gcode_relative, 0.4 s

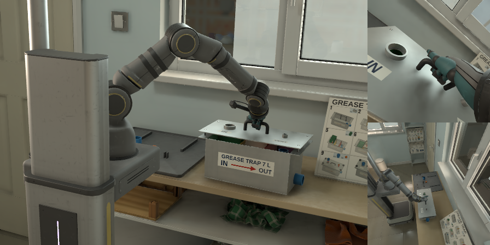R 477 -311 163, 8 18 -98, 99 -7 7, 0, tips 54 80 67, 19 39 47, 4 38 45. Base. Camera -1178 -755 692, 88 38 -28, 40 -92 3

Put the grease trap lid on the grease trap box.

G91 G1 X0.0 Y0.4 Z-1.3
